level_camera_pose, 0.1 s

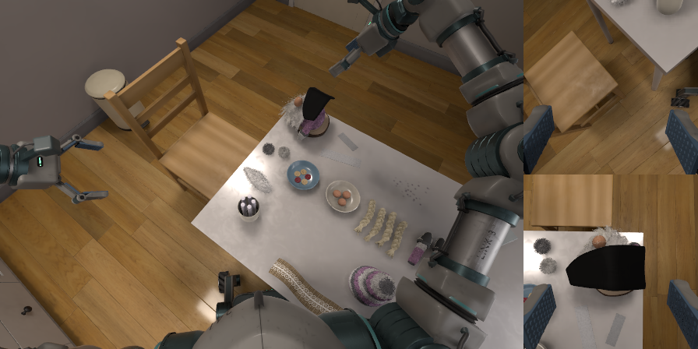R 208 423 532, -43 86 27, 54 1 84, 96. L -340 445 221, 51 80 32, 22 24 -94, 96. Base. Camera 706, 0 90 43, 100 0 0
R552606383457586527554501584096 L415611305551580532522524406096 B500500500

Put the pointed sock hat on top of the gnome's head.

R554596382457586527553501584096
